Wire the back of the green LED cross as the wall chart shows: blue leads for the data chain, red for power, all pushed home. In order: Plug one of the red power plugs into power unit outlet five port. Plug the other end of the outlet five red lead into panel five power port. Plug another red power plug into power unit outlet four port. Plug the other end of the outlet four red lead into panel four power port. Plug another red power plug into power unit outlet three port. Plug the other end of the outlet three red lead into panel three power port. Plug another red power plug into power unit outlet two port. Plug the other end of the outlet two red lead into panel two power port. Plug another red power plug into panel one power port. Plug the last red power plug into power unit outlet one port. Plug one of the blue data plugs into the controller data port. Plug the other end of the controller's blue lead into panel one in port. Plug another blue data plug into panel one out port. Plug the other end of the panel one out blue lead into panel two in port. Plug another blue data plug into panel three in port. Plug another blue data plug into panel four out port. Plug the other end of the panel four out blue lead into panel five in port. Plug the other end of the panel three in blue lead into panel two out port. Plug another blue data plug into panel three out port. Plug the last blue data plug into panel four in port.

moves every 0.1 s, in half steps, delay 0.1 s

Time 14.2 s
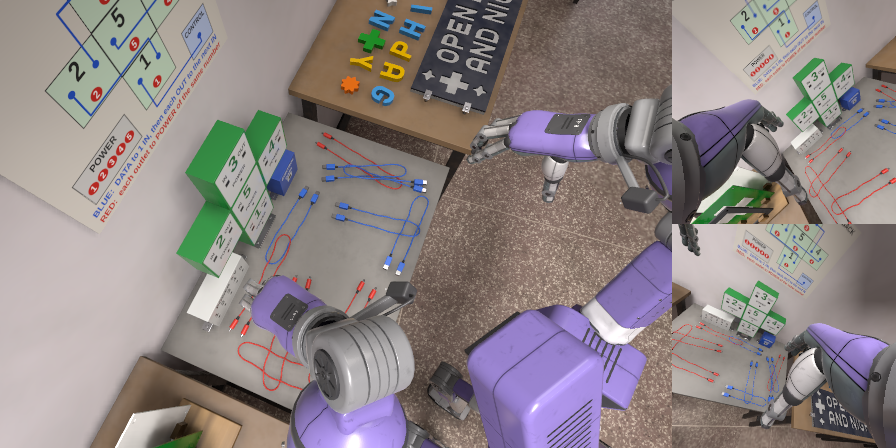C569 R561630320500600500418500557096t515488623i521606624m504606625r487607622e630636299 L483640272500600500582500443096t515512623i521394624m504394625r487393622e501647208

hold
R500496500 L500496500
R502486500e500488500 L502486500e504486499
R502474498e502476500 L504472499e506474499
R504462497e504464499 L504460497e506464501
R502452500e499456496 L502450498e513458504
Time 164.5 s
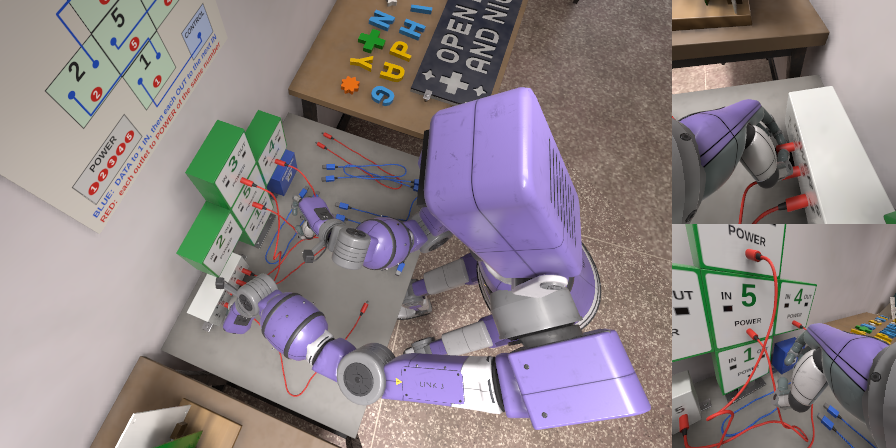C569 R471729341451587509478477595012t517528606i518566608m506544574r490540566e555740338 L427765295467581549528459587001t516465607i519444609m506455563r490456555e511698253

Lt500502500i499499500
Lt500502500i499498500
L500502500t500502499i500498499
Lt500505501i499493499m500500502r500501501
Lt500508500i499491499m500501506r500501505
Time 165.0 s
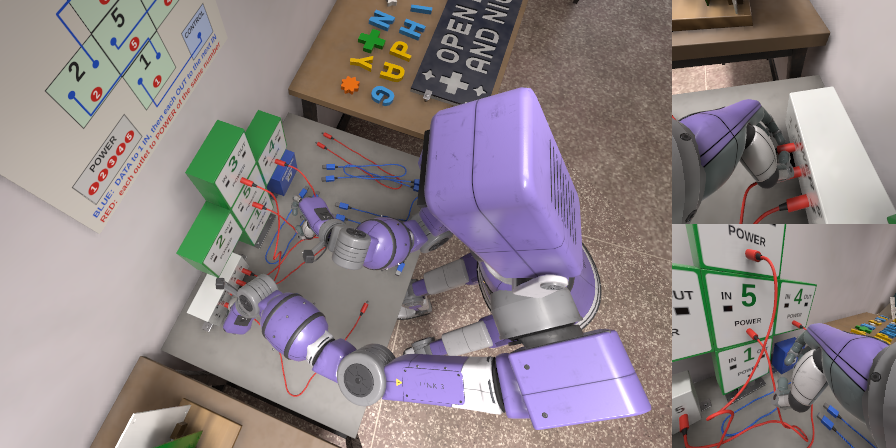C569 R472729340451587509478477595012t517528606i518566608m506544574r490540566e555740338 L427765295466581548528459587005t516468607i518442609m506455563r490457556e511698253

Lt500506500i499493500m500500506r500501505
Lt501500499m500500506r500501506
L502498500502502502500m500500506r500501505
L507490493502504502500r500501504
L515482483503506504500e499496443
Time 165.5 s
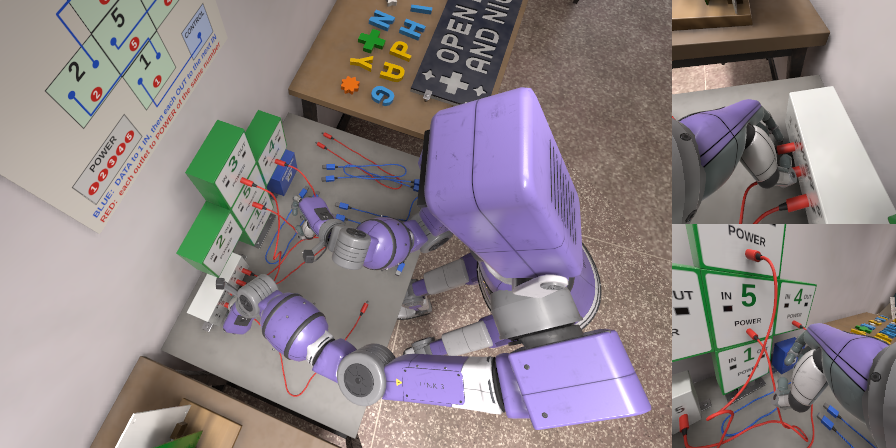C569 R472729341451587509478477595012t517528606i518566608m506544574r490540566e555740338 L427765295466580549529459587014t517474607i517433608m506456571r490459563e512698252

L529474474503508504500r500500501e502496418
L544470467503508504500e512500406
L560472465502506502500e520506406
L572474465e526504409
L583478465
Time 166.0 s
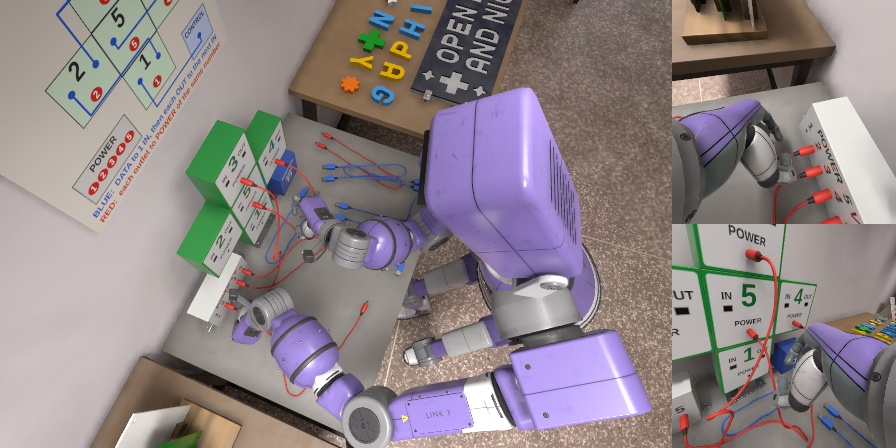C569 R472729340451586509478477595012t517528606i518566608m506544574r490540566e555739338 L437758288467578553535458584013t517472606i517433608m506456574r490460566e514699232

L587478464500504500500
R502498500 L584482473498512500500
R504498499502502502500 L580484484496520501500e532494438
R506498501503504504500 L575486499493536504500e526486448
R508498500505504503500 L569490510491548506500e521484455
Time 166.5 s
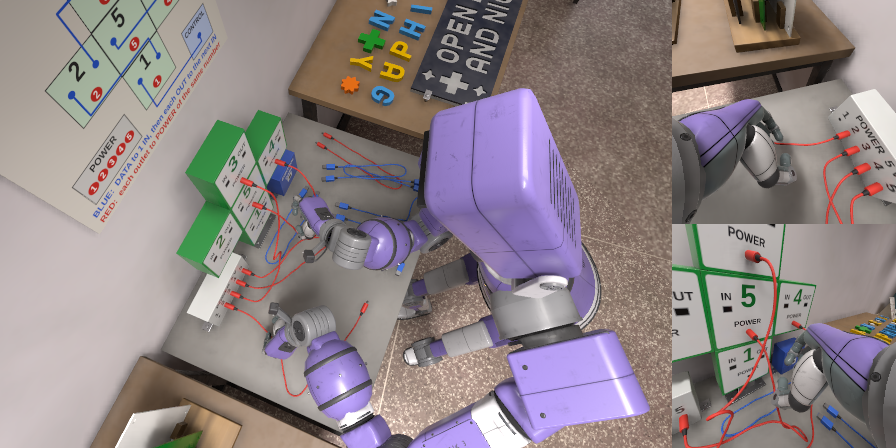C569 R472729340450586510479477595012t517528606i518566608m506544574r490540566e555740338 L459753281470579554542460582013t517472606i517433608m506456574r490460566e523700212

R508498500505502503500 L567492517489556506500e521484461
R510496500505502505500 L567492519489558508500e519484463
R510496500505504505500 L568490521492560510500e519482463
R508498500507504505500 L568494521494558509500e518482468
R506496501505504503500 L566494521494558511500e518482470
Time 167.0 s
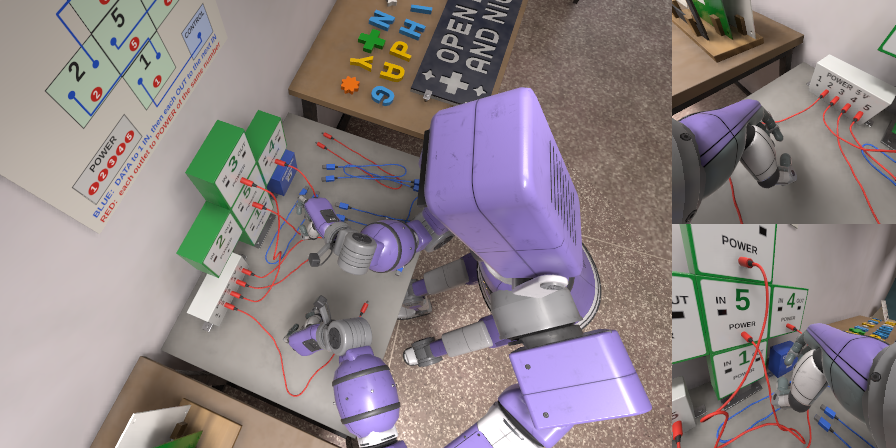C569 R474728341447584515483472594012t517528606i518566608m506544574r490540566e558740339 L477751285491582556578471555013t517472606i517433608m506456574r490460566e528695202

R504496501503502504500 L568500523495558513500e517486474
R502498502501502504500 L568508525496558513500e516490478
R501498504501504504500 L568512525496560513500e514492481
R499498504499504504500 L568516525499560515500e511494485
R497498505 L568518525499558515500e508494488
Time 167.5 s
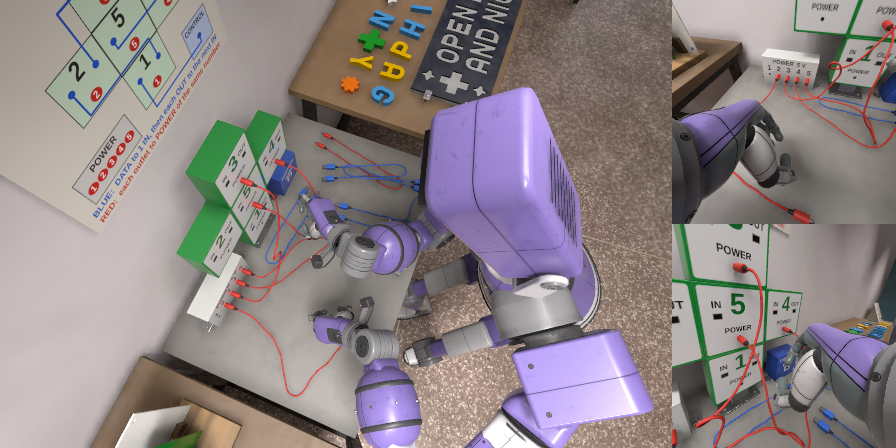C569 R475727341445581519486469594012t517528606i518566608m506544574r490540566e559740340 L496752291510585551598483508013t517472606i517433608m506456574r490460566e532692196

R497496505499502504500 L569518527501556514500e503494495
R497496505499502504500 L567518527503558514500
R499498504498502502500 L560528525504552511500
R498498502498502502500 L553536522504544509500
R498500500498502502500 L536536515501528506500
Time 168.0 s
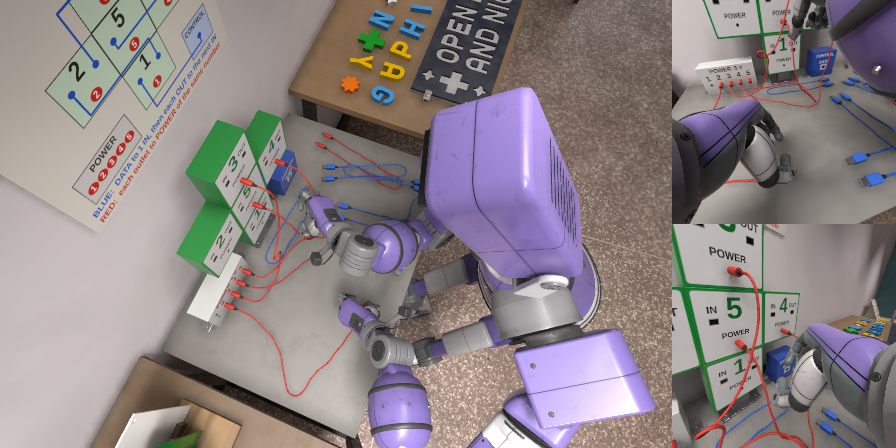C569 R474727343443580519489470595012t517528606i518566608m506544574r490540566e559740340 L514757298523587543591497458013t517472606i517433608m506456574r490460566e533691195

L520530510501516504500
L507518505
L502506502500502500500
L500500500
hold
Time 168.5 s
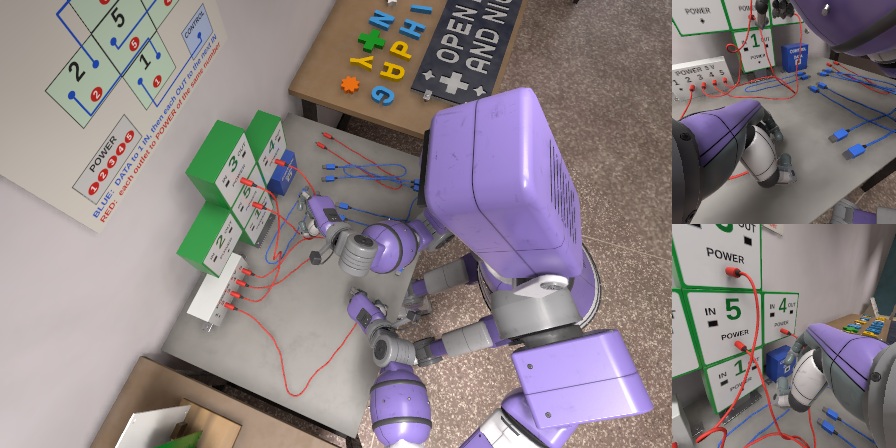C569 R474727343442579519490471595012t517528606i518566608m506544574r490540566e558740340 L519763300526588540584500445013t517472606i517433608m506456574r490460566e533694197

L497500496
L489496486
L480494471
L473490457
L470490451
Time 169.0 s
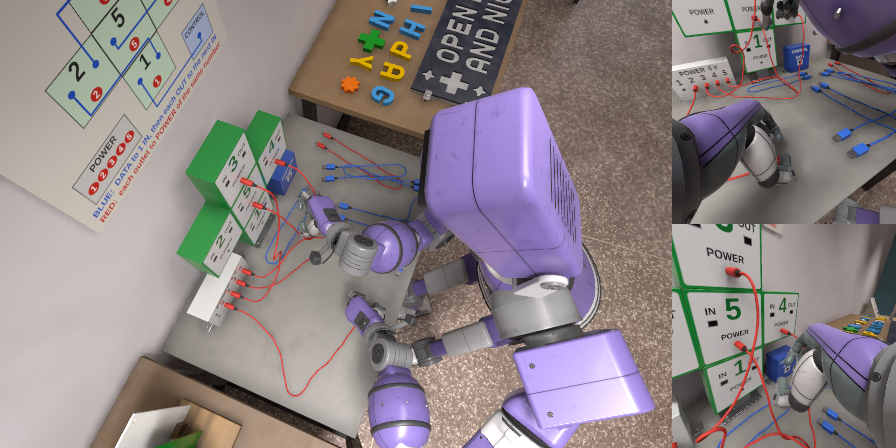C569 R474727343442579519490471595012t517528606i518566608m506544574r490540566e558740340 L517763297526588540584500445013t517472606i517433608m506456574r490460566e533692195

L474492460
L481494475
L491496487
hold
hold
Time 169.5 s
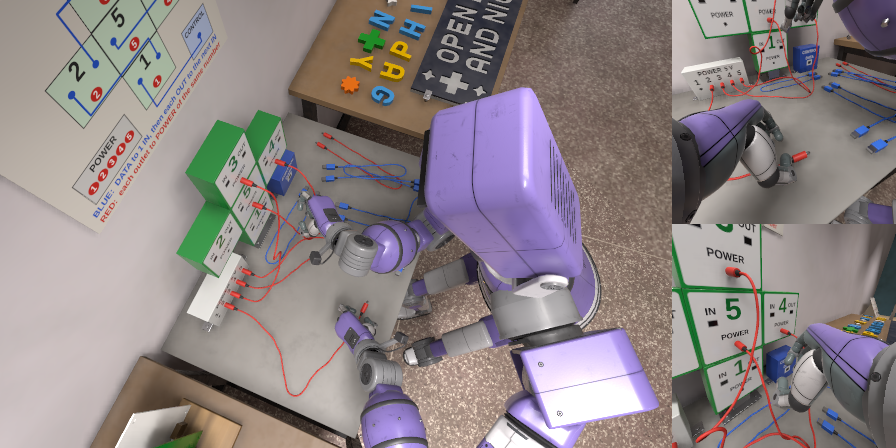C569 R474727343442579519490471595012t517528606i518566608m506544574r490540566e558740340 L512761288526588540584500445013t517472606i517433608m506456574r490460566e534684191

hold
L501506504500496500500e502510502
L502512508500492502500e507522503
L502512508498492502500e509526504
L503510505498494500500
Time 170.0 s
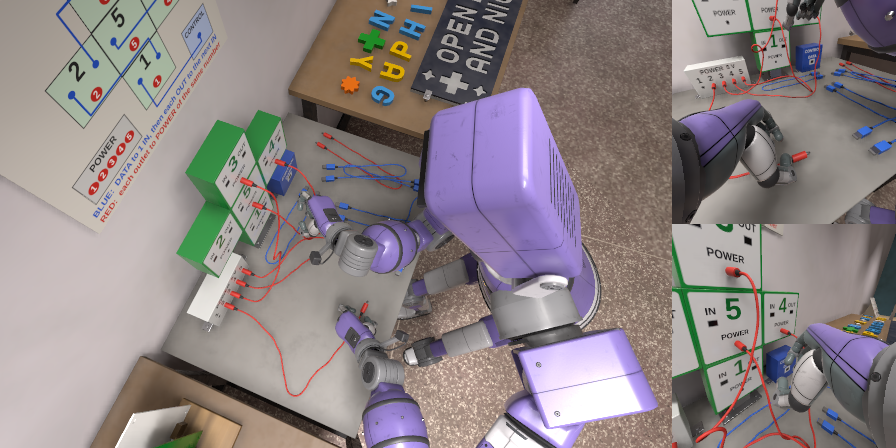C569 R474727343442579519490471595012t517528606i518566608m506544574r490540566e558740340 L512762289524588541586501448013t517472606i517433608m506456574r490460566e535686191

hold
L500502502500498500500
hold
hold
L505518505
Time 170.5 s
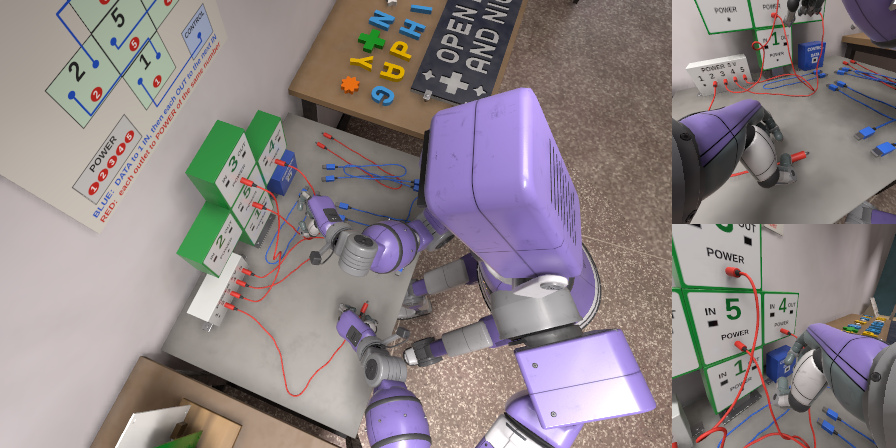C569 R474727343442579519490471595012t517528606i518566608m506544574r490540566e558740340 L512763290523588541587500450013t517472606i517433608m506456574r490460566e536689191

L509534513500498500500
L511544516500496500500
L509542514
L506532511
L504520507
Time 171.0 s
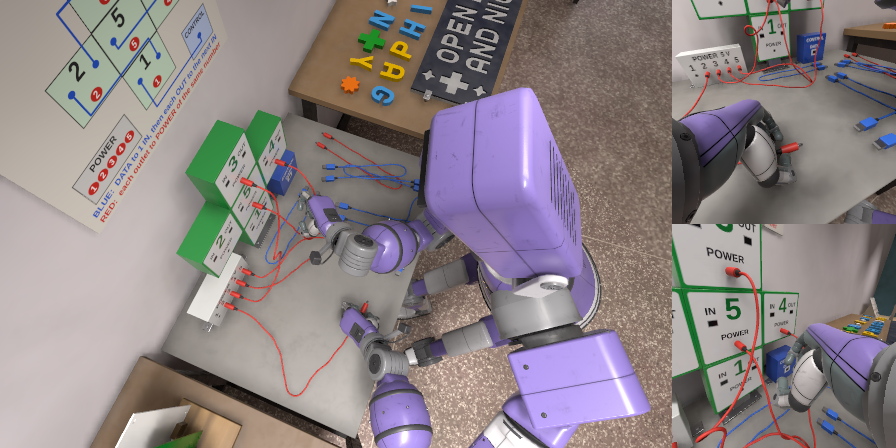C569 R474727343442579519490471595012t517528606i518566608m506544574r490540566e558740340 L514772293523588541588500452013t517472606i517433608m506456574r490460566e538697194

L503512504
hold
Li500501500
R500500502
Lt500498500i500503500
Lt500495500i501505500
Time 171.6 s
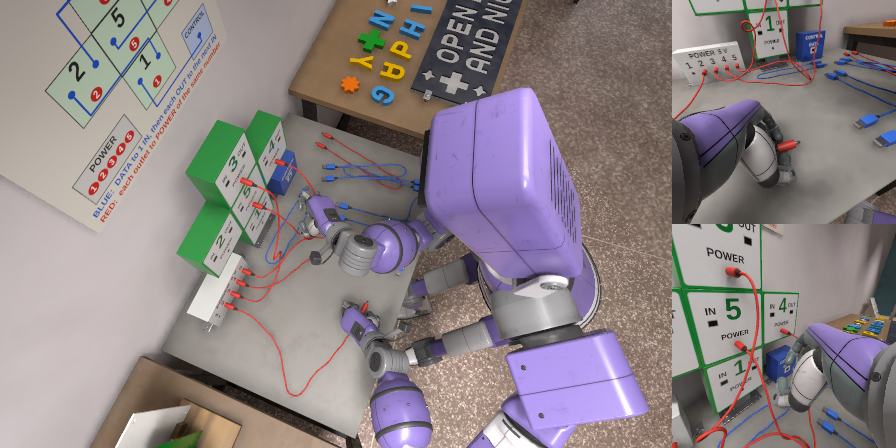C569 R474727343442579519490471595012t517528606i518566608m506544574r490540566e558740340 L514774294522588541588500452013t517472606i517434608m506456574r490460566e538699195

hold
Li501505500
Li500505500
Lt499498500i500505500
Li500505500
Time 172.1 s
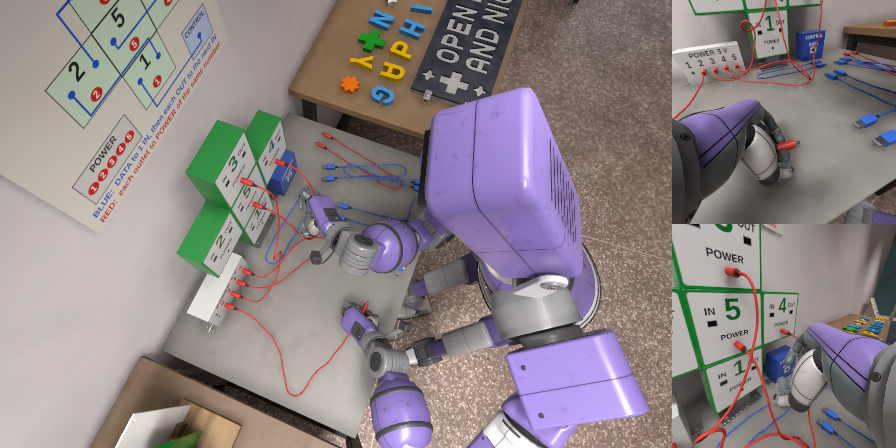C569 R474727343442579519490471595012t517528606i518566608m506544574r490540566e559740340 L515774294523588541588500452005t518468606i518440608m506456574r490460566e539699195

Li500501500
Lt500498499i500502499
Lt501495498i501505497m500500497r500500497
Lt501493497i502507496
Lm500500497r500500497
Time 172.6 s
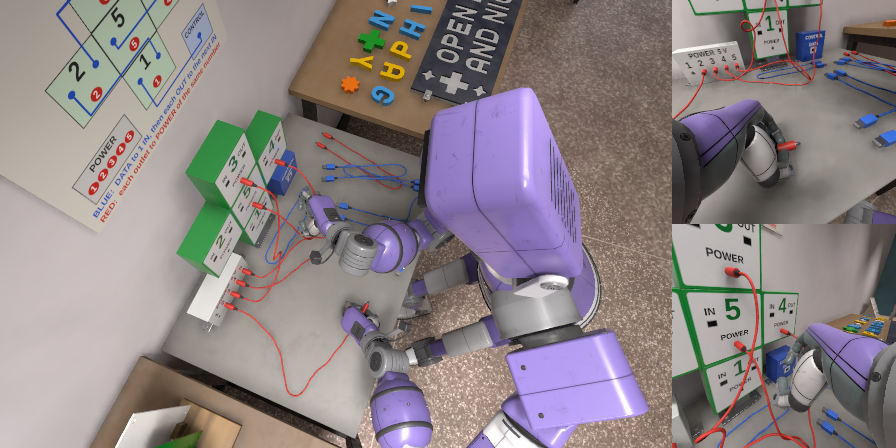C569 R474727343442579519490471595012t517528606i518566608m506544574r490540566e558740340 L515774294523588541588500452002t518466606i518442607m506456573r490460565e539699195

L500500500t500492497i501508497m500500497r500500497
L498488500500498500500t500494497i500507497m500500497
L498472500t500495498i500506498m500500497r500500497
L500460500t501497499i501503499m500500497r500500497e488472492
L500456500m500500497
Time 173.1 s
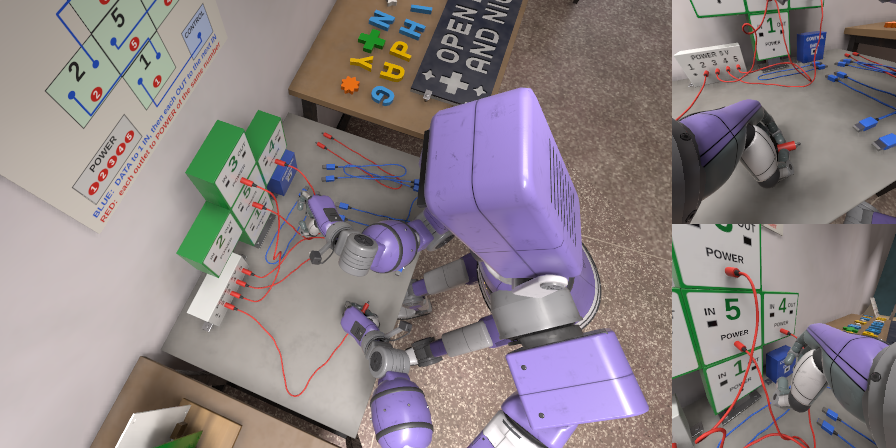C569 R474727343442579519490471595012t517528606i518566608m506544574r490540566e558740340 L514771294522588542588500453001t518466606i519443608m506456568r490460560e538698195

L500464500498500500500m500500497r500499498
L500474500i500504498m500499498
hold
hold
hold
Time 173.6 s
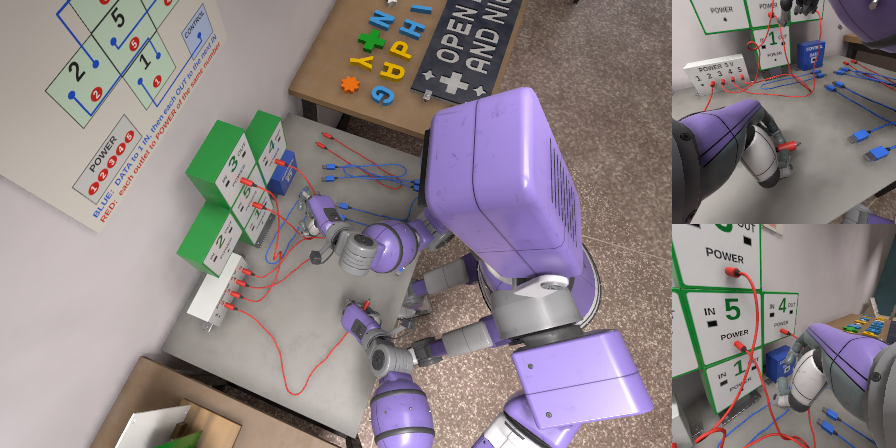C569 R474727343442579519490471595012t517528606i518566608m506544574r490540566e559740340 L514763294522589541588500453002t518466606i518443608m506455564r490459557e536693193

R498498500 L490486500501486494500
R498498502500502502500 L477470498502472487500
R497498505 L467456498503460483500
R497496507498502502500 L459448498504454481500t500496498i501505497r500499499
R497496507498502502500 L456444497506448478500t500495498e489492504
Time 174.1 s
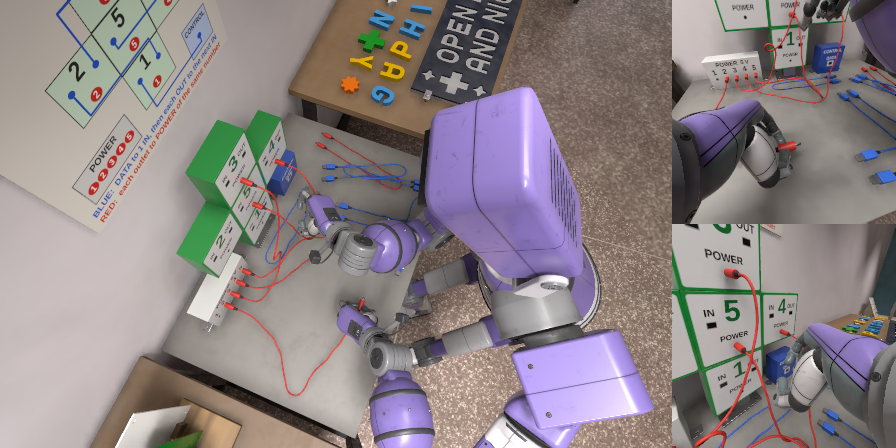C569 R474726343442579519492470595012t517528606i518566608m506544574r490540566e558740340 L510758294521586546595494469002t518466606i518443608m506455564r490459557e536692193

R497496507500502502500 L454444497508446478500t500494497i501506496m500500499e485492507
R497496507501504504500 L455444499510446480500i502507496r499499499e484496509
R497496507 L455444499511446482500t501492496e482498514
R497496507498502502500 L457446500511446482500i501508496e479500518
R497494507499502504500 L456448505513446481500t502491496e473498526
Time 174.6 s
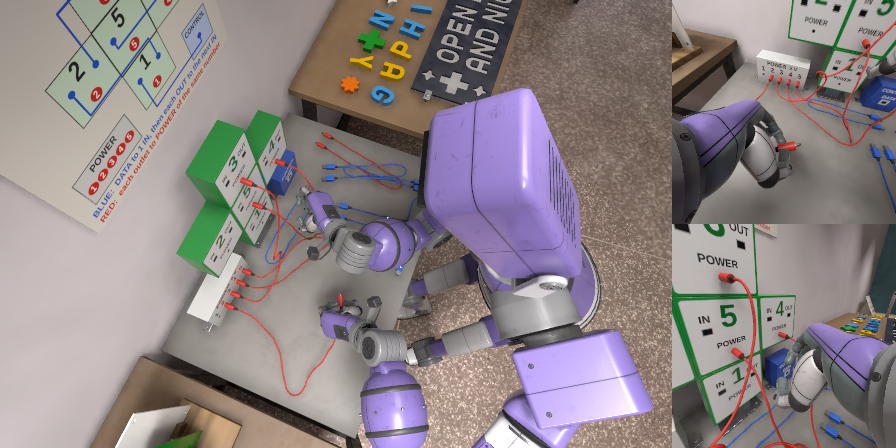C569 R473725345440577521495471595012t517528606i518566608m506544574r490540566e557740340 L498743293511579560596475515001t517466606i520443607m506455563r489457556e533691195

R499494504499504506500 L454452513512446479500e461498539
R500494502499504506500 L451458520509448476500e453498550
R498494502497504507500 L452462526509450474500e450498557
R498492502498506509500 L451464530511450473500e453498560
R500492502498506509500 L449466533515448473500e459498561
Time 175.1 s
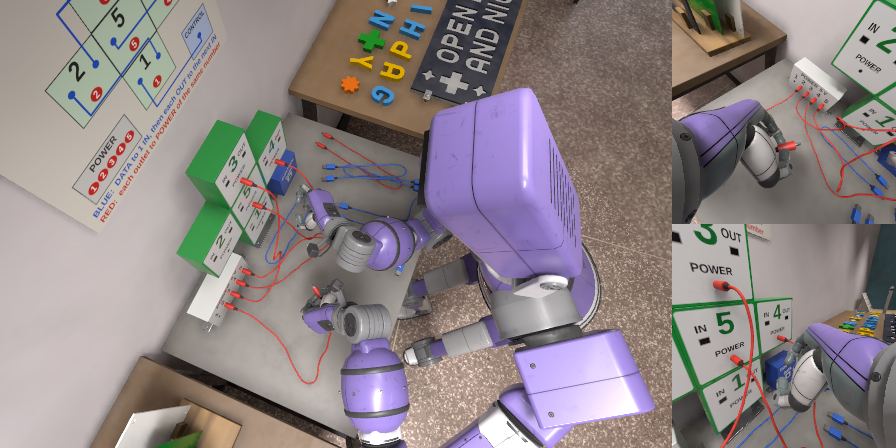C569 R473723346437575521499472596012t517528606i518566608m506544574r490540566e557740340 L485730297495572569572454553001t518466606i519444608m506455563r489457556e523690205

R500492500498506509500 L451468530515452474500e466498556
R500494500498504509500 L451470530516456480500e471500551
R500494500497504507500 L449476529515462485500e475500548
R500496500499502504500 L443484530512474489500e479498545
R500498500 L440498528507486494500e482496540
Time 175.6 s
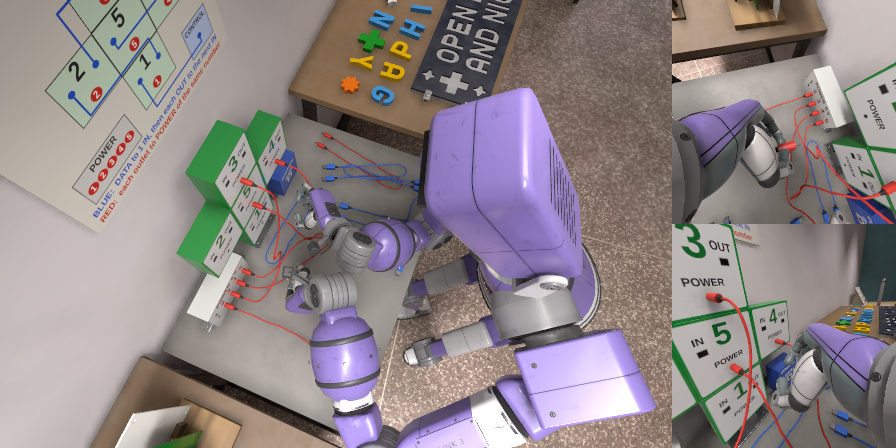C569 R472721347433570523506474596012t517528606i518566608m506544574r490540566e557740339 L471722306479564574533434567001t518466606i519444608m506455563r489457556e514690219

R500500500500500502500 L438506527504494499500
L438508525
L438510525
L437510523
L439510522
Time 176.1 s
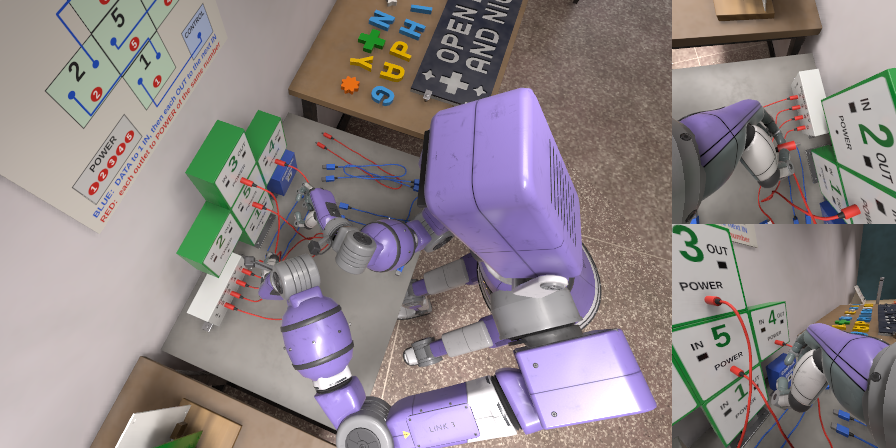C569 R472721347432569523506474596012t517528606i518566608m506544574r490540566e557740339 L455723313476562575527430567001t518466606i519444608m506455563r489457556e510689231

L445508521
L456506517
L472504512
L487502505
Lt501494497i501506497
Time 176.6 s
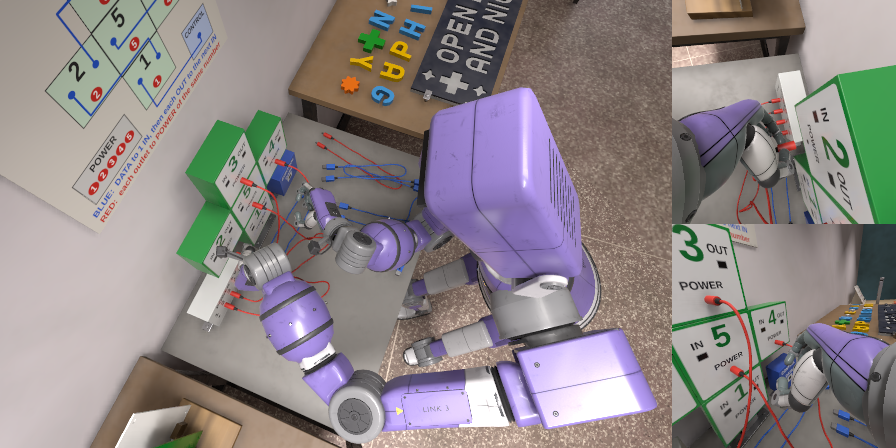C569 R472721347432569523506474596012t517528606i518566608m506544574r490540566e557740339 L443725318476562575527431567001t518466606i519444608m506455563r489457556e507687241

Lt501496499i501504499
Lr500500501
L500502500m500500501e496492501
L495504503496500493500t500496498e494482511
L489502504496502489500e489474525
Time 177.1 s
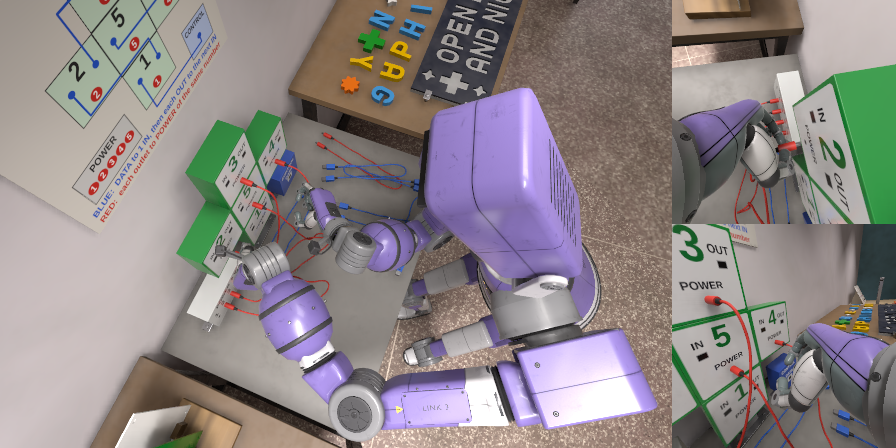C569 R472721347432569523506474596012t517528606i518566608m506544574r490540566e557740339 L442725318476562575528431567002t518466607i519443609m506455563r489457556e507687241

L487502507496502491500e491476524
L487500507e493480518
L493500504e496488509
hold
Lt502495498i501506497
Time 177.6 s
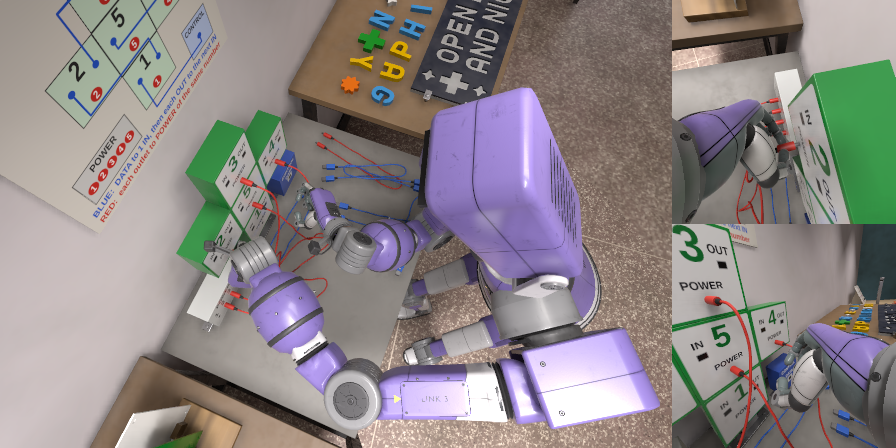C569 R472721346432569523506474596012t517528606i518566608m506544574r490540566e557740339 L440726319480565573524431568002t517466606i519443609m506455564r489457557e505681245

Lt502494497i501507496m500500499
Lt502491496i501509495
L496498501498496498500t503485492i503514491m500500501
L494498501497492496500t504479487i505519487m500500501e495484513
L491498504497492496500i504519487
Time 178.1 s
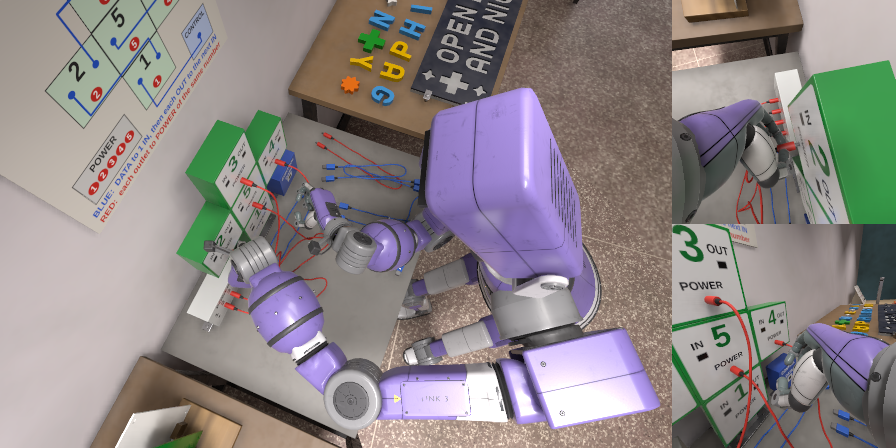C569 R472721346432569523506474596012t517528606i518566608m506544574r490540566e557740339 L440726319480566573523431569001t517466606i519444608m506455563r489457557e505681246

R498500500 L485498505497492496500t504478487m500500499e496480521
L483498506497494496500r500500499e495478524
L480498504499494496500e495478526
L483498506499492494500e496480529
L485498507496492493500e498480531
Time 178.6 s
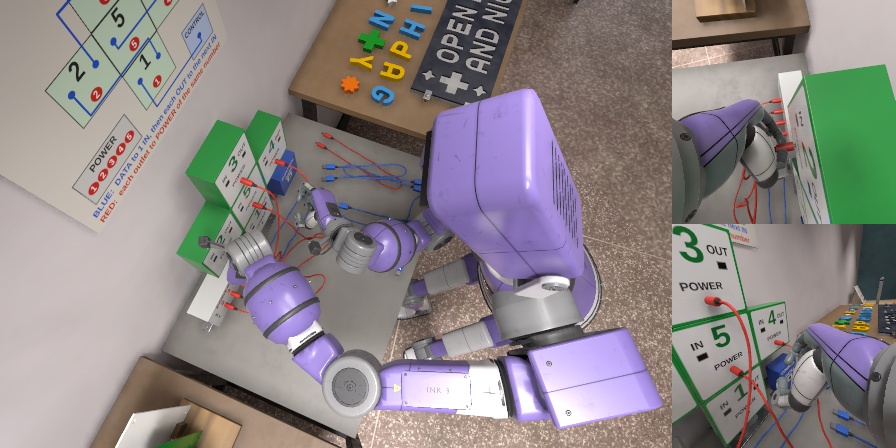C569 R473721346432569523506474596012t517528606i518566608m506544574r490540566e557740339 L438725320478568570516432571000t515465606i519444608m506455563r489457556e504676250

L488498502498498498500
L486498501501506506500
L486502501504510509500
L488504500504508509500t506480487i505520485
L489504504502502502500
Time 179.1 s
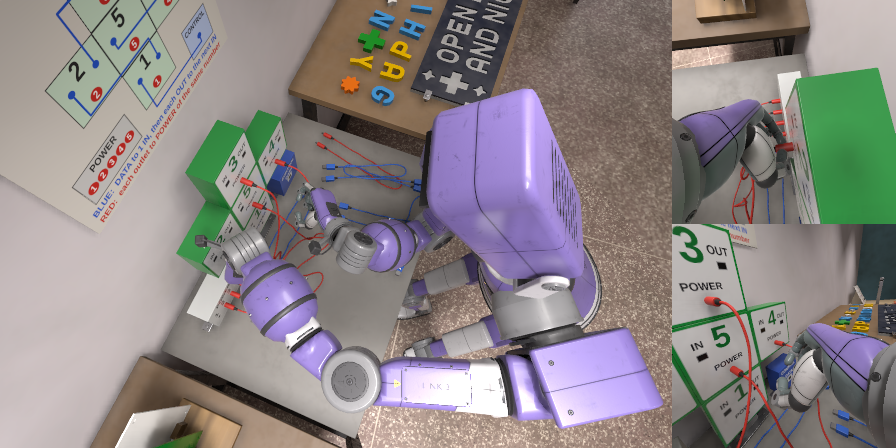C569 R473721346432569523506474596012t517528606i518566608m506544574r490540566e557740339 L437725320478568570517432571000t515465606i519443608m506455563r489457556e503675251

L489502506499496496500
L489500504497494496500
hold
L488500502500500500500
hold
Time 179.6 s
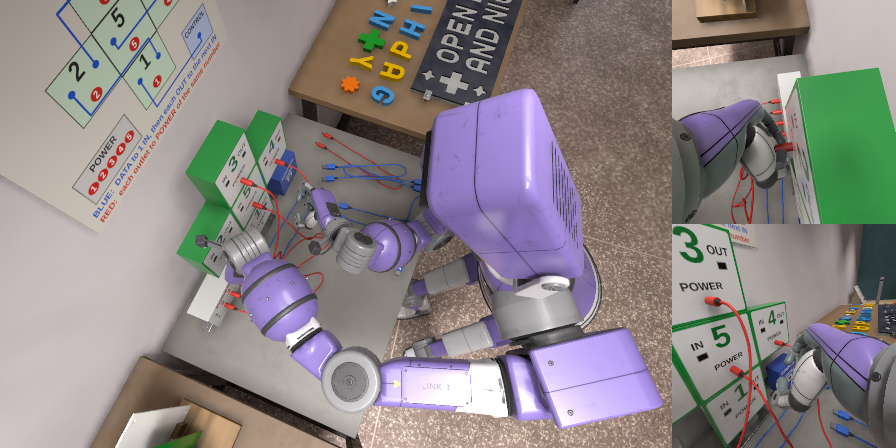C569 R473721346432569523506474596012t517528606i518566608m506544574r490540566e557740339 L437725320477568569515432572000t514465606i518443608m506455563r489457556e503675251

hold
L496502499503504504500
L504502497503508505500
L504502497501506504500
L502502498500502502500
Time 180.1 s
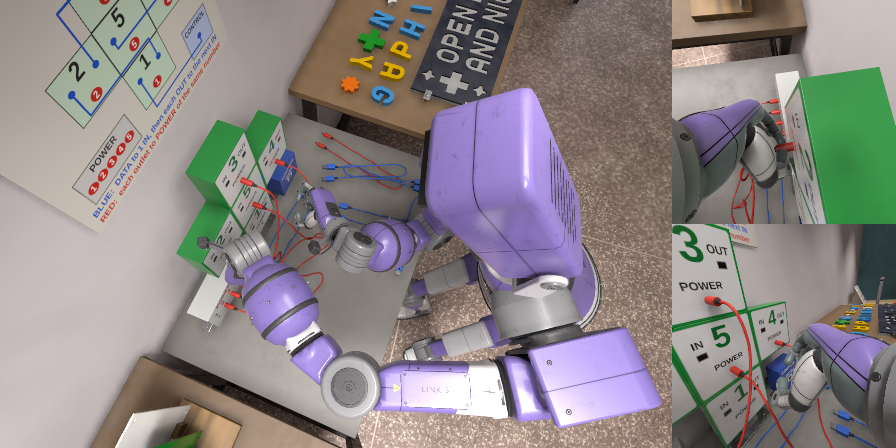C569 R472721347432569523506474596012t517528606i518566608m506544574r490540566e557740339 L438725320478567571519432570000t516465606i519444608m506455563r489457556e503676248

Lt504481488i504518488
Lt503485491i503515491m500499499
Lt502489494i502510494
Lt501496498i501504498m500501500
Lt500501500i500499500m500501501
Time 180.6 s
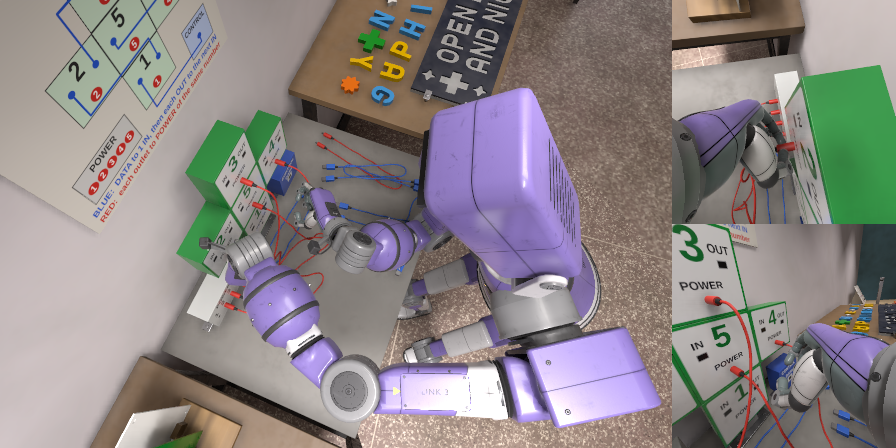C569 R472721347432569523506474596012t517528606i518566608m506544574r490540566e557740339 L438725320478567571520432570001t516466606i519444608m506455562r489457556e503676248

hold
Lt500502500i500498500
Lt500502500i499498500
Lt500505500i499493499m500500502r500501502
Lt500508500i499492500m500501506r500501505
Li499494500m500500506r501503507
Lt501501500m500500506r501502507
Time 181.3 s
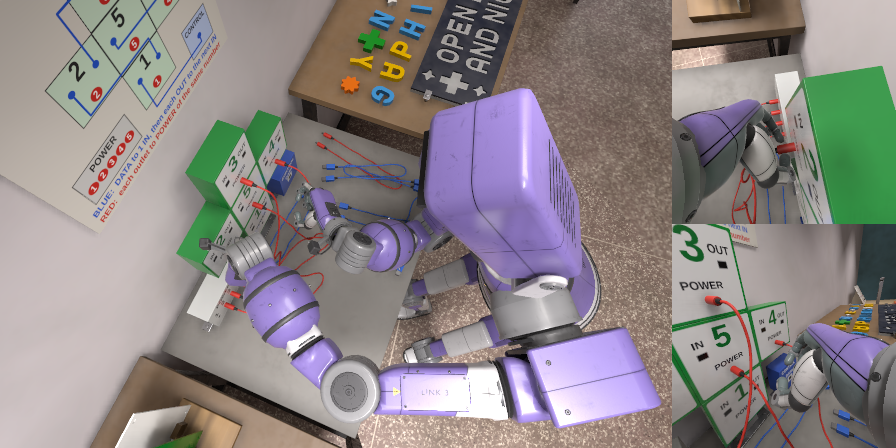C569 R472721347432569523506474596012t517528606i518566608m506544574r490540566e557740339 L438725320478567571520432570013t516474607i518435608m506456567r489458559e503676248

L502498500t501498500m500500505
L508490488503502504500t501497500m500500504r500500503
L516482476504504507500m500500503
L530476465504504509500
L545472460504504509500r500500501e512492420
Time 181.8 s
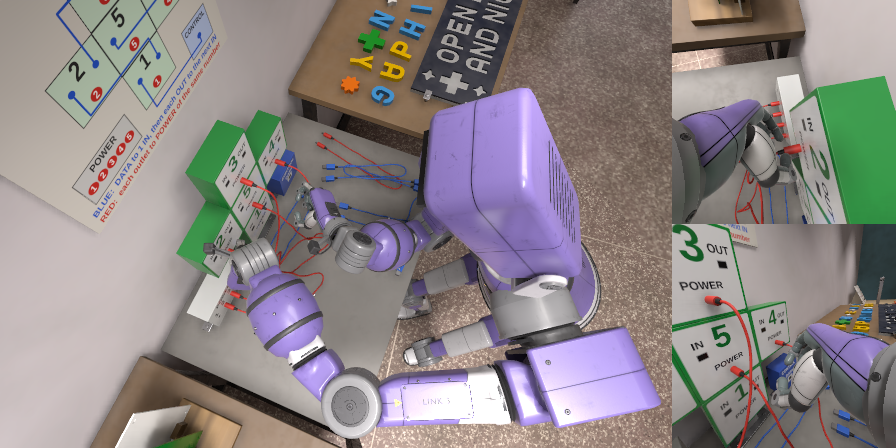C569 R472721347432569523506474596012t517528606i518566608m506544574r490540566e557740339 L440723317477565573524431569012t517473607i517434608m506456574r490460565e504676242

L565472456503504505500e517490415
L582474459502502502500e520492418
L590478461e522496428
L587480464e522496438
L568482472e519494453
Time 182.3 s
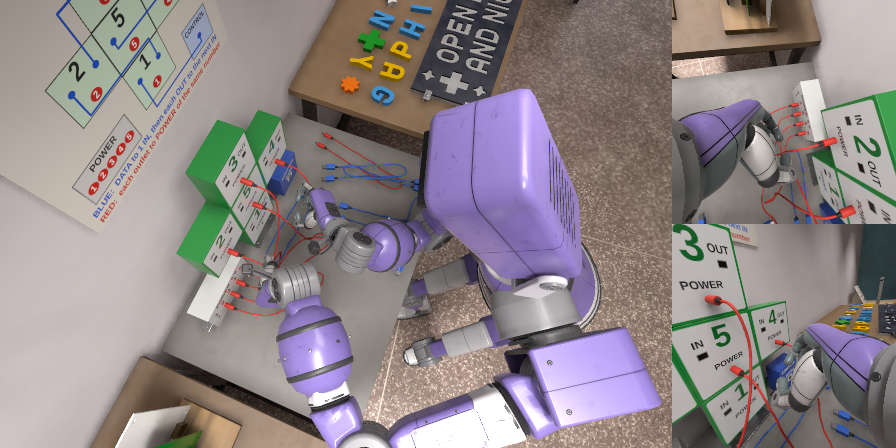C569 R472721347432569523506474596012t517528606i518566608m506544574r490540566e557740339 L459716306475562574528431567012t517472607i517434608m506456574r490460566e508675222

L544492483
L521496492
L508500498
hold
L500500500
hold
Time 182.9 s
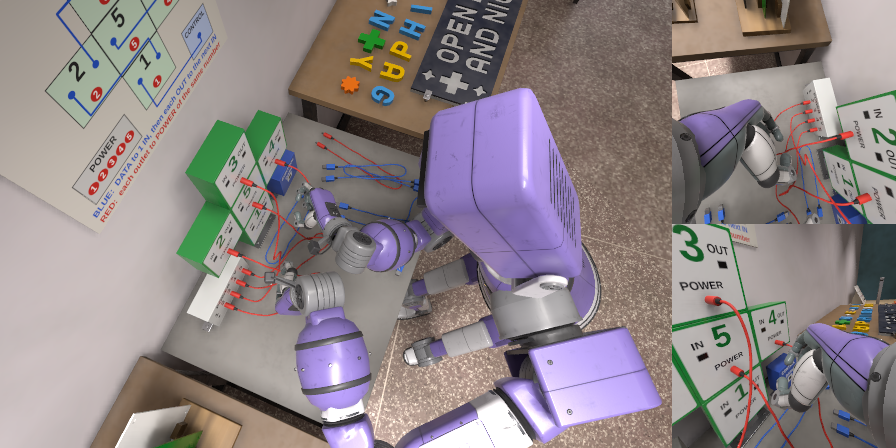C569 R472721347432569523506474596012t517528606i518566608m506544574r490540566e557740339 L467714303476562574527431567012t517472607i517434608m506456574r490460566e511674215

hold
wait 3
R502484510511504496500 L498512502500502500500
R504466522523506491500 L499524506500504500500
R505450534534508487500e461498518 L498538509498506500500
R508442539540512486500e458496525 L496544511498508502500
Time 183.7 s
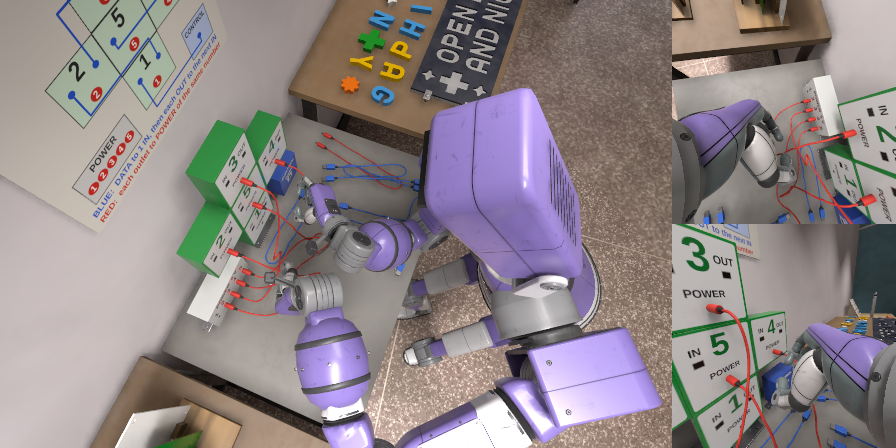C569 R473716350436569532508464593012t517528606i518566608m506544574r490540566e554740339 L467717303477562575529431566012t517472607i517434608m506456574r490460566e511675215

R508440539542512485500 L496546511498508502500
R506444538540512486500 L498542509500506500500
R504456530531510490500 L499532506500504500500
R504472520521508492500 L499522504
R502488508 L498510502500502502500
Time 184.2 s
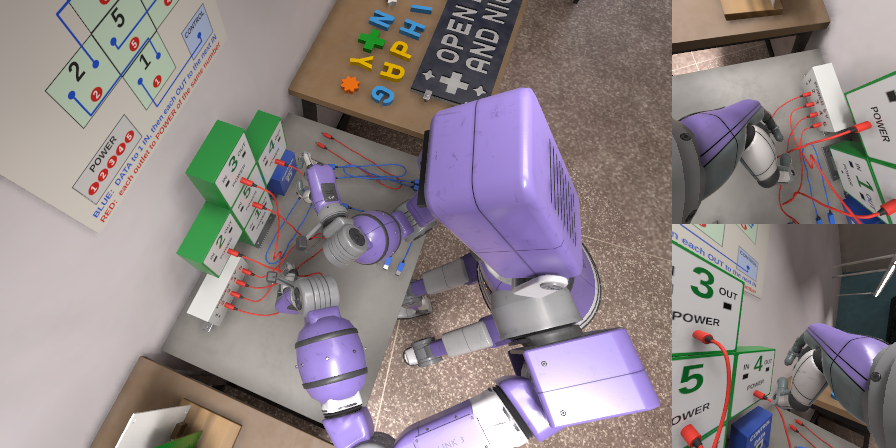C569 R475702360448561560510435575012t517528606i518566608m506544574r490540566e545739345 L466728306481563575533432565012t517472607i517434608m506456574r490460566e512681217

R500496502
hold
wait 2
B497503498
B493509495
L504498497 B489517491
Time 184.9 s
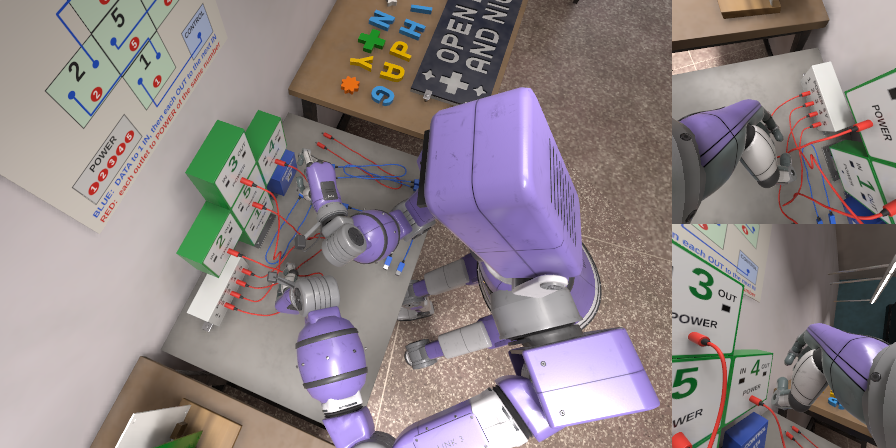C569 R476701361450560562510433573012t517528606i518566608m506544574r490540566e545738345 L467729306481563576534432565012t517472607i517434608m506456574r490460566e512682217

L505498497500500500500 B485523488
B481528485
B478532483
L500500500 B476535481
B475536480
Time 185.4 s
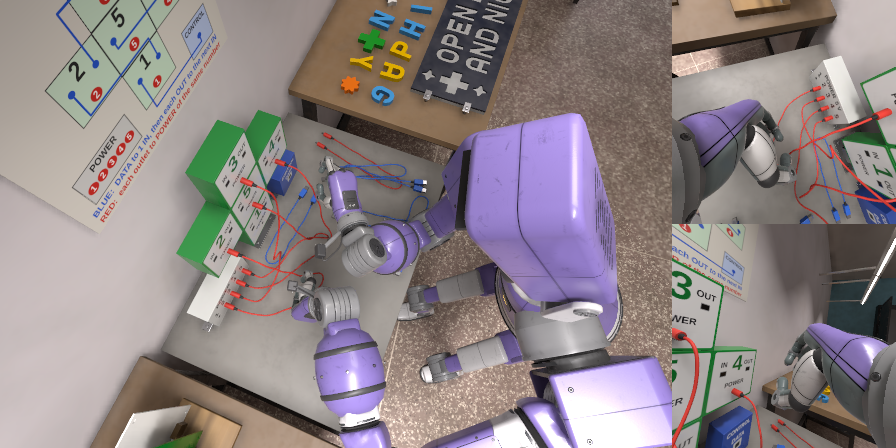C569 R489701356452560564513433573012t517528606i518566608m506544574r490540566e558738337 L478729301485563576537432563012t517472607i517434608m506456574r490460566e519682211

B476535481
B477534482
B479532483
B482527485
B485522488
